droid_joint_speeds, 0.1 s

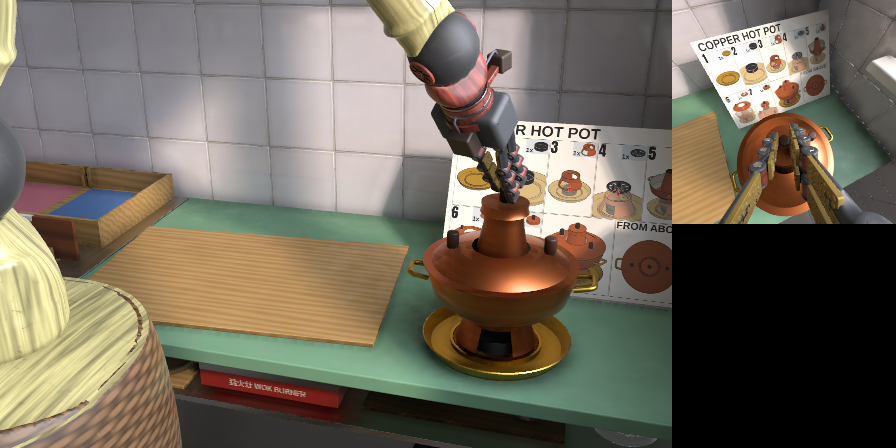R joints 53 12 28 100 79 20 77, 512 -484 1049, 60 -24 -77, -37 -93 -1, 17. Torso joints 263. Camera -525 -562 1419, 88 28 -39, 29 -96 -3

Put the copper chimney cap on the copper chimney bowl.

[0.00, 0.00, 0.08, -0.04, 0.10, -0.01, -0.11, 0.93, 0.000]
